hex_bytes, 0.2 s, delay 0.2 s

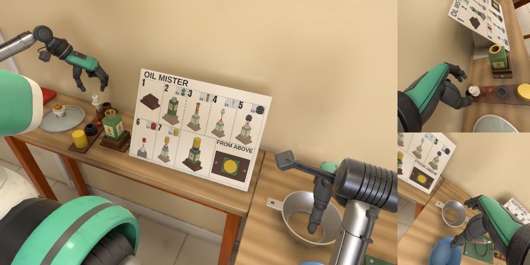R 249 459 302, 0 100 0, 43 0 90, 96, tips 15 -12 123, 21 106 124, 4 106 125, -13 107 122, -28 104 102. L -364 546 822, 0 100 0, -98 0 -18, 49, tips 15 -15 124, 24 -79 125, 6 -79 125, -10 -41 66, -22 -39 59. Base. Camera 705, 2 68 74, 100 -3 0

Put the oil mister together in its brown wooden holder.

80080080080080080000080080080080080080080080080080080080080080080080980185380080080090C8017C380080083E80080083F7FF800800800800800800800800800
